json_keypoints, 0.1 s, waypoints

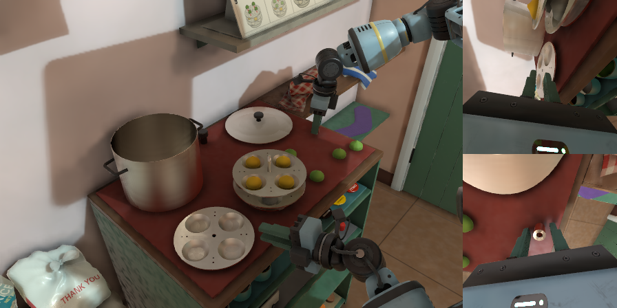R 400 -537 31, 8 0 -100, -4 -100 0, 39. L 436 -48 62, 95 -23 -19, -18 5 -98, 16. Base. Camera 304 495 699, 28 -75 -60, -95 -32 -4
{"right": {"points": [390.3, -537.1, 151.0, 400.8, -507.2, 31.5, 398.7, -566.6, 31.3]}, "left": {"points": [321.4, -19.5, 84.5, 432.6, -46.7, 44.3, 439.1, -48.4, 79.3]}, "base": [0.0, 0.0, 0.000]}

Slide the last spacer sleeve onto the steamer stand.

{"right": {"points": [390.3, -536.7, 148.6, 401.1, -506.9, 29.1, 398.9, -566.2, 28.9]}, "left": {"points": [321.1, -19.3, 84.7, 432.3, -46.6, 44.6, 438.8, -48.2, 79.7]}, "base": [-0.7, -0.5, 0.000]}
